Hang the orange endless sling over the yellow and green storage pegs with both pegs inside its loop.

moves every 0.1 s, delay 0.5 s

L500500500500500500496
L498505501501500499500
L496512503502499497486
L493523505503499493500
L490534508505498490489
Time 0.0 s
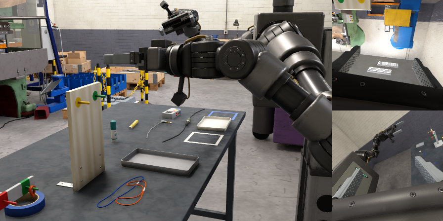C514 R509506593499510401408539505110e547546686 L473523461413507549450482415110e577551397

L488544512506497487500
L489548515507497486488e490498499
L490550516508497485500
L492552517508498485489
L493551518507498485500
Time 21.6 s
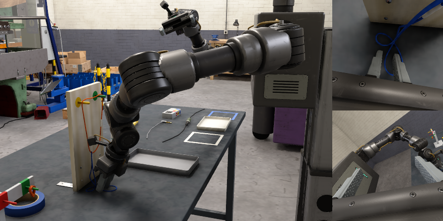C514 R510506593499510401408539505110e547546685 L448629513463591520548500588023e487531448

L500500500500500500477
hold
hold
hold
hold
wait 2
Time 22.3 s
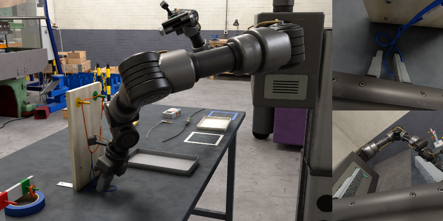C514 R509506593499510401408539505110e547546686 L448629513463591520548500588021e487531448

hold
hold
L504495496500501500500
L507490493501502500500
L508488492501502500500
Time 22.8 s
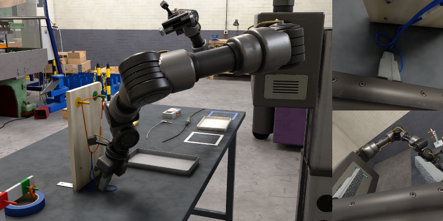C514 R509506593499510401408539505110e547546685 L448629513463591520548500588000e487531448

L507490494500502500500
L505494497
hold
L500500500
hold
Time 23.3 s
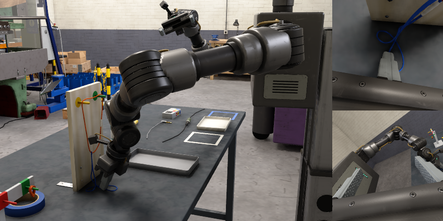C514 R509506593499510401408539505110e547546685 L450627511463591521549500587000e489529444

hold
hold
hold
L503500495500502500500
L507500490500504500500
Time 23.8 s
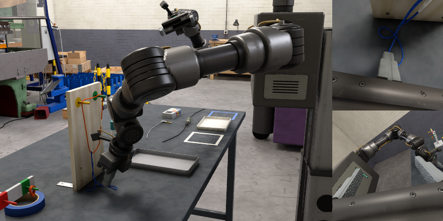C514 R509506593499510401408539505110e547546685 L451624510464591521551500586000e489528443

L511501483500506500500
L515501477501507500500
L520501471501509500500
L522501468500511500500e523494466
L523501466500511500500
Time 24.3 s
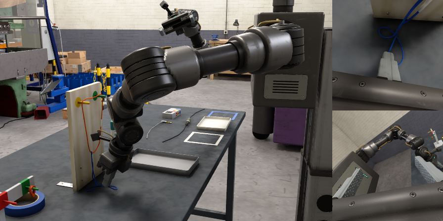C514 R509506593499510401408539505110e547546685 L452624508464591522552500585000e491528440

L523501466500510500500
L524501465500510500500
L524501467500510499500
L523501483500511500500
L521500502500512500500
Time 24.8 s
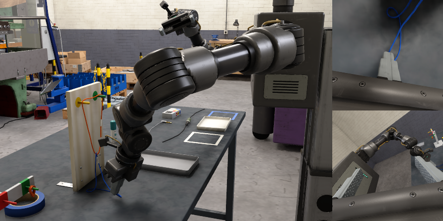C514 R509506593499510401408539505110e547546685 L462625494468591528565500576000e502526423

L516499522500512500500
L511498537500512500500e478499519
L508499542500511499500e472500526
L506500540500509499500
L504501537500505500500
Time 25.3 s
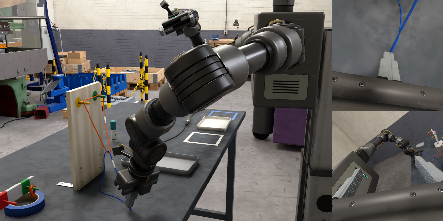C514 R509506592499511401408539505110e547546685 L475625480474590534579500561000e515526411

L502502534500500500500
L500503534500497500500
L498504533500496500500
L497504530500497500500e482505528
L497504525500497500500e485504526
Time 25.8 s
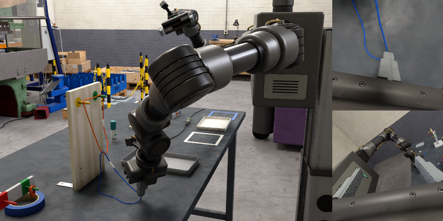C514 R509506593499510401408539505110e547546685 L480625500481591538589499545000e502527423

L498505516e491505518
L499505508500499500500e496505510
L500503503e498502505
L500501501
hold
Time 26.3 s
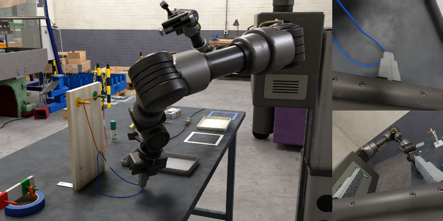C514 R509506593499510401408539505110e547546685 L479627517480591537587499549000e492531438

hold
hold
hold
hold
hold
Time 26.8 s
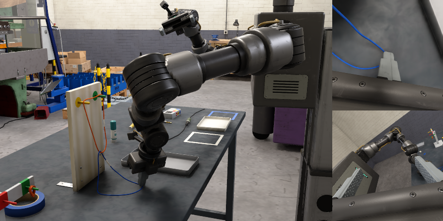C514 R509506593499511401408539505110e547546685 L478629520479591537586500550000e491532441

hold
hold
hold
hold
hold
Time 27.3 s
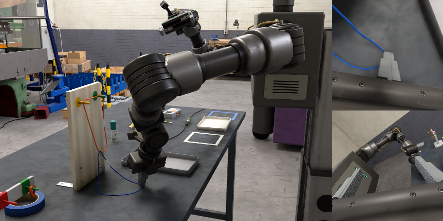C514 R509506593499510401408539505110e547546685 L478629520479591537586500550000e491532441

hold
L502501495
L504500489500501500500
L507499481500502500500
L509499474500503500500
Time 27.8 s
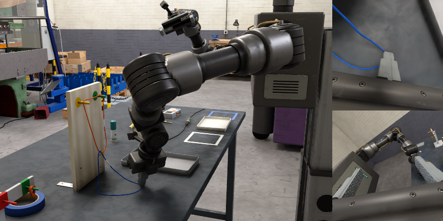C514 R509506593499510401408539505110e547546685 L478629520479591537586500550000e491532441

L510498470500503501500
L510497470500504501500
L508498478500504500500
L504499490
L498500508500501500500
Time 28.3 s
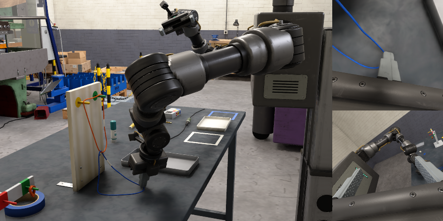C514 R509506593499510401408539505110e547546685 L480628515480591537587500549000e495531434

L494501522e484501522
L493502527
L493501525
L496503516
L498504509
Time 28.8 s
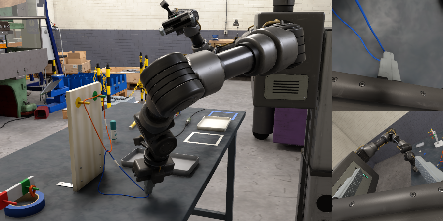C514 R509506592499511401408539505110e547546685 L484627504481591538590500544000e501530426

L499503503
hold
hold
hold
hold
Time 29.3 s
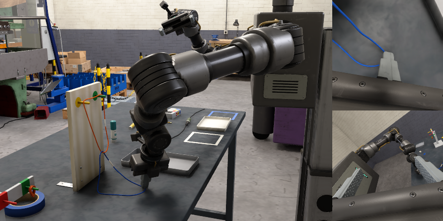C514 R509506593499510401408539505110e547546685 L481629515481591538590500544000e494532436

hold
L500502500
hold
hold
hold
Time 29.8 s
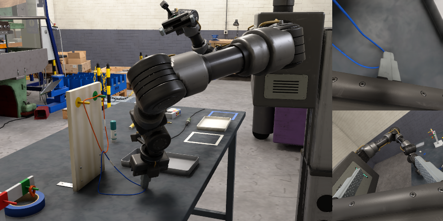C514 R509506593499510401408539505110e547546685 L481629516481591538590500544000e494532436

hold
hold
hold
hold
hold
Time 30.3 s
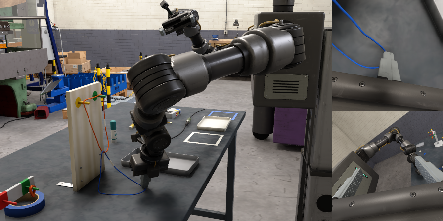C514 R509506593499510401408539505110e547546686 L481629516481591538590500544000e494532436

hold
hold
hold
hold
hold
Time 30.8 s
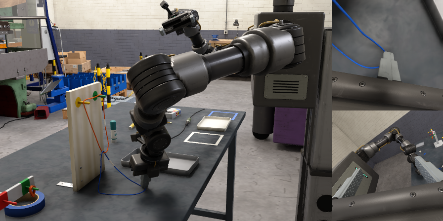C514 R509506593499510401408539505110e547546686 L481629516481591538590500544000e494532436

hold
hold
hold
hold
hold
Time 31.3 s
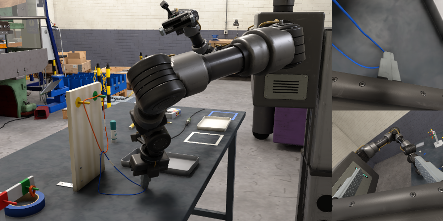C514 R509506593499510401408539505110e547546686 L481629516481591538590500544000e494532436

hold
hold
hold
hold
hold
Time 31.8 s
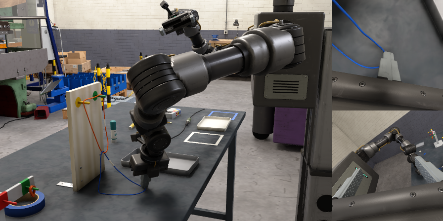C514 R509506593499510401408539505110e547546685 L481629516481591538590500544000e494532436

hold
hold
hold
hold
hold
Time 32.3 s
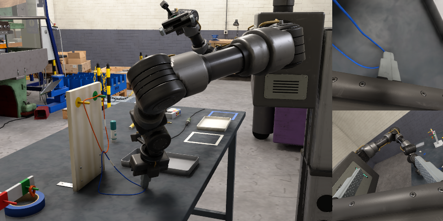C514 R509506593499510401408539505110e547546685 L481629516481591538590500544000e494532436

hold
hold
hold
hold
hold
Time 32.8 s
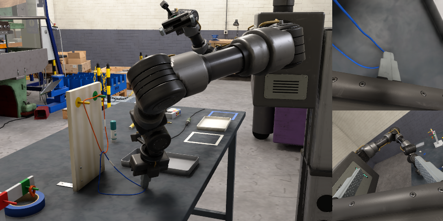C514 R509506593499510401408539505110e547546685 L481629516481591538590500544000e494532436

hold
hold
hold
hold
hold
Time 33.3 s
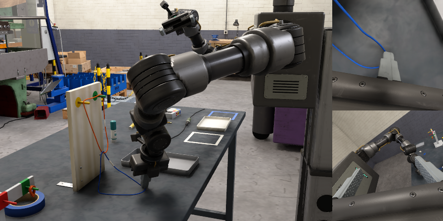C514 R509506593499510401408539505110e547546685 L481629516481591538590500544000e494532436

hold
hold
hold
hold
hold
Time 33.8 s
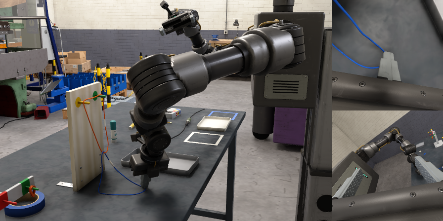C514 R509506593499510401408539505110e547546686 L481629516481591538590500544000e494532436

hold
hold
hold
hold
hold
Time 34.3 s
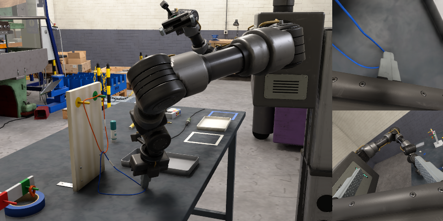C514 R509506593499510401408539505110e547546685 L481629516481591538590500544000e494532436

hold
hold
hold
hold
hold
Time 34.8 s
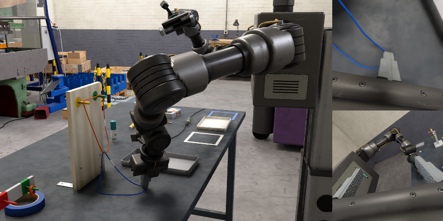C514 R509506593499510401408539505110e547546685 L481629516481591538590500544000e494532436

hold
hold
hold
hold
hold
